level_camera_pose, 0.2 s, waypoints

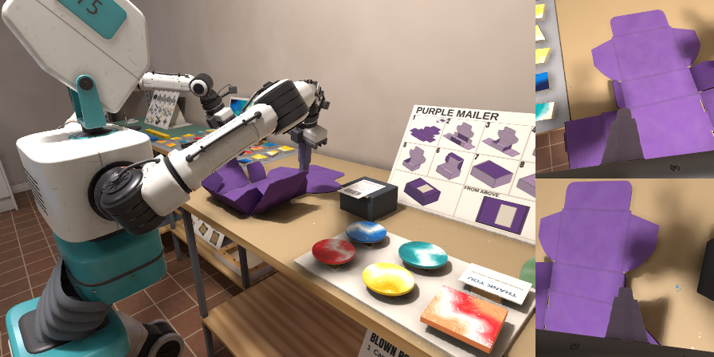R 86 365 1021, -4 96 29, 60 26 -76, 0. L -122 330 1173, 37 92 15, 54 -8 -84, 0. Base. Camera 460, -3 35 94, 100 8 0
R521591505496596529560526424000 L470583543537592515554492416000 B500500500

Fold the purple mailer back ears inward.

R521591505495596529560526424036 L470583543537592515554492416036
